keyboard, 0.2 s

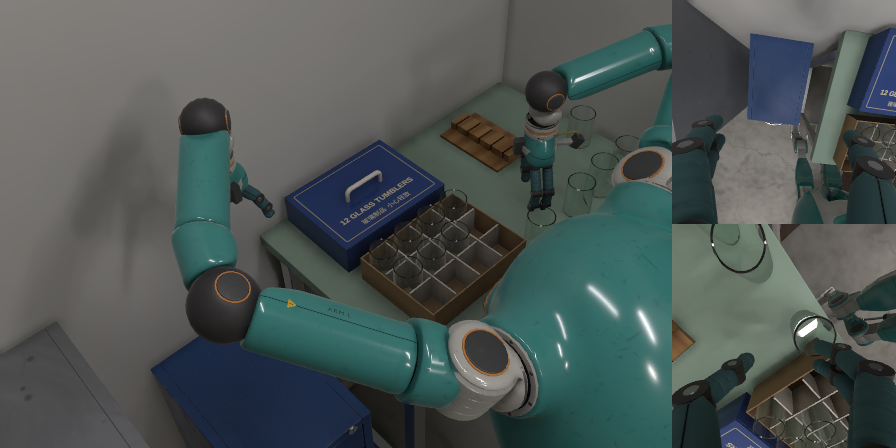R 301 1048 1081, 0 100 -1, 10 -1 -100, 65, tips 0 -42 145, 12 40 147, -12 40 147. L -241 892 855, 0 100 0, 71 0 71, 126, tips 0 75 145, 12 -74 147, -12 -74 147. Base. Camera 1968, -6 72 70, 100 8 0

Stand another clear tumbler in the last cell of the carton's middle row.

R> d24 w11
